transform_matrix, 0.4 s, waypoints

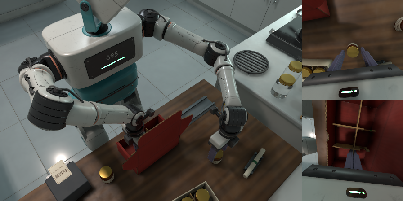R 358 -56 26, 8 0 -100, 100 -1 8, 2. L 569 183 60, 0 0 -100, 0 100 0, 65. Base. Camera 731 -290 928, -49 39 -78, 63 78 0
right matrix: 0.005 0.997 0.078 0.358 1.000 -0.005 -0.001 -0.056 0.000 0.078 -0.997 0.026; gripper: 0.002
left matrix: -1.000 0.005 0.001 0.569 0.005 1.000 -0.001 0.183 -0.001 -0.001 -1.000 0.060; gripper: 0.065
base: 0.000 0.000 0.000

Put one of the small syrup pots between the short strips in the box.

right matrix: 0.005 0.996 0.086 0.358 1.000 -0.005 -0.003 -0.056 -0.002 0.086 -0.996 0.026; gripper: 0.014
left gripper: 0.038
